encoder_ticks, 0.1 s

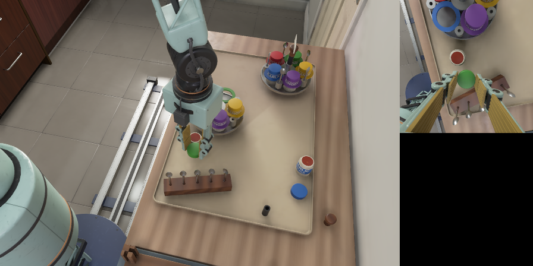R joints 59 33 135 -1 12 -39, 302 -460 919, 0 -1 -100, -32 -95 1, 44. Torso joints 156. Camera -180 -590 1684, 57 13 -81, 23 -97 0
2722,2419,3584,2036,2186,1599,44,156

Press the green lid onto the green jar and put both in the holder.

2680,2418,3561,2046,2216,1820,35,156
